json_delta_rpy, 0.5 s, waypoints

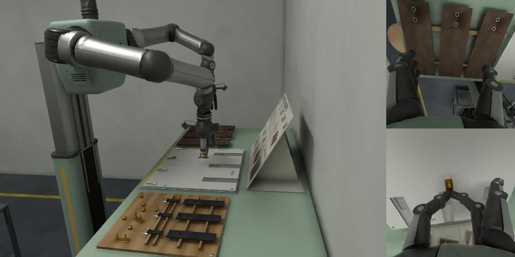R 489 -5 57, -4 10 -99, 1 100 10, 0, tips 0 -9 144, 23 85 143, 0 7 146, -23 89 140. L 444 399 145, -1 0 -100, 1 -100 0, 126, tips 0 76 145, 23 -74 147, 0 -74 147, -23 -74 147. Base. Camera 718 -1165 505, -22 94 -28, 98 21 -6

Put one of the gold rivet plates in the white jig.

{"right": {"position": {"x": 43.2, "y": 109.3, "z": -7.2}, "rotation": {"roll": 0.4, "pitch": 0.6, "yaw": 0.0}, "thumb": {"thumb_x": 0.0, "thumb_y": 11.3, "thumb_z": -5.5}, "index": {"index_x": 0.0, "index_y": 5.1, "index_z": -3.2}, "middle": {"middle_x": 0.0, "middle_y": -17.3, "middle_z": -9.0}, "ring": {"ring_x": 0.0, "ring_y": -0.5, "ring_z": 0.7}}, "left": {"position": {"x": -0.1, "y": 0.0, "z": 0.2}}, "base": {"forward": 0.0, "left": -0.1, "turn_left": 0.0}}
